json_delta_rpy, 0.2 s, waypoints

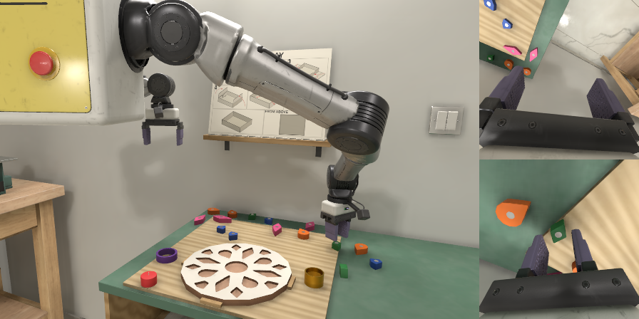R 360 -621 907, 0 0 -100, -58 81 0, 37. L 442 -76 1166, 0 0 -100, 0 100 0, 94. Base. Camera -552 -378 1290, 98 6 -18, 6 -100 1

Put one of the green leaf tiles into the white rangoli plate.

{"right": {"position": {"x": 0.7, "y": 0.2, "z": -2.9}, "rotation": {"roll": 0.0, "pitch": -0.1, "yaw": 0.2}}, "left": {"position": {"x": 0.0, "y": -0.1, "z": 0.0}}}
